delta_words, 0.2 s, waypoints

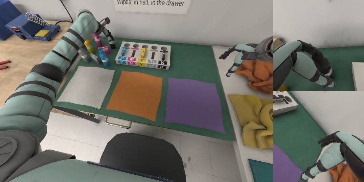R 354 298 267, 0 100 0, 17 0 99, 81, tips 13 -8 104, 18 86 105, 3 86 106. L -191 366 591, 39 91 16, 39 0 -92, 76, tips 13 5 104, 18 -83 105, 4 -83 105. Base. Head 10 48. Camera 1240, -4 89 46, 100 4 0

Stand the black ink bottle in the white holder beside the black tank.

R right 0 close 1t500500500i500500500m500500500 L down 2 tipaway 0 close 3t500497500i500504500m500503500
